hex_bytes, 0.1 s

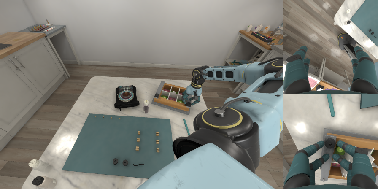R 309 560 489, 0 100 0, -98 0 22, 30, tips 18 -23 131, 19 23 131, -19 12 128, -19 -11 128. L -481 178 -109, 0 100 0, 85 0 53, 112, tips 19 66 131, 19 -66 131, -19 -66 131, -19 66 131. Base. Head -43 46. Camera 653, 0 71 70, 100 0 0

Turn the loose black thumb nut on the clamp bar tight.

7FE83980780080354CB7D80180C809800800800800812808800800800804801801800800800000800800800800800800800800800800800800800800800800800
